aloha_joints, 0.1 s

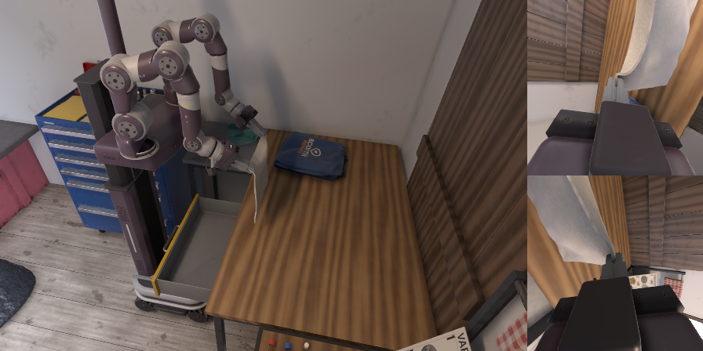R joints -9 0 61 119 -2 -58 -84, 437 -119 1116, 84 17 -52, 53 0 85, 4. L joints 0 -8 72 111 -22 -55 -76, 435 119 1115, 81 -31 -50, -53 -1 -85, 3. Torso joints 875. Base. Camera 640 -1046 1865, -13 76 -64, 98 19 3
[-0.007, -0.141, 1.251, 1.942, -0.378, -0.960, -1.334, 0.03, -0.165, -0.004, 1.067, 2.071, -0.038, -1.015, -1.460, 0.05, 0.875, 0.000, 0.000, 0.000]

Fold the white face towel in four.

[-0.007, -0.141, 1.252, 1.942, -0.378, -0.961, -1.335, 0.01, -0.165, -0.004, 1.067, 2.072, -0.038, -1.015, -1.460, 0.07, 0.875, 0.000, 0.000, 0.000]
